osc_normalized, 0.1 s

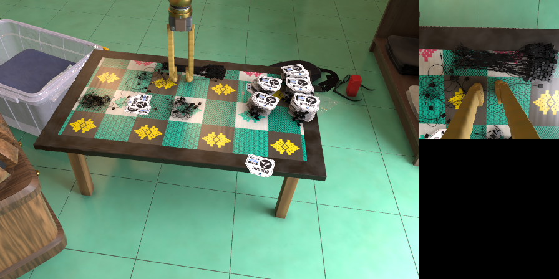R 826 -65 21, 0 0 -100, 81 -59 0, 27. Camera 237 -897 737, 47 53 -71, 78 -63 4

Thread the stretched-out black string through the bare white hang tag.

[0.000, 0.000, 0.000, 0.000, 0.000, 0.000, 0.76]
